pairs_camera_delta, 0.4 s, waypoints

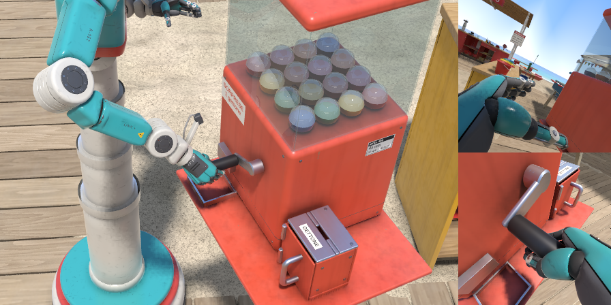R -26 30 1514, 33 5 94, 64 72 -26, 0, tips 11 33 80, 14 41 82, 3 30 82, -8 33 81, -18 34 72. L -106 -313 1759, 50 65 -58, -85 48 -21, 63, tips 10 8 81, 14 -69 82, 3 -70 83, -8 -70 80, -19 -69 68. Camera 2040, 4 -70 -71

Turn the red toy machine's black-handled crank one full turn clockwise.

R: position x=+4 y=-41 z=-43 rotation rx=-0.4 ry=+0.2 rz=+0.0 thumb thumb_x=+0 thumb_y=+13 thumb_z=-8 index index_x=-1 index_y=-11 index_z=-4 middle middle_x=+1 middle_y=-6 middle_z=-2 ring ring_x=+0 ring_y=-1 ring_z=+0 little little_x=+0 little_y=-1 little_z=+0 | L: position x=+0 y=+0 z=+1 rotation rx=-0.1 ry=+0.0 rz=+0.0
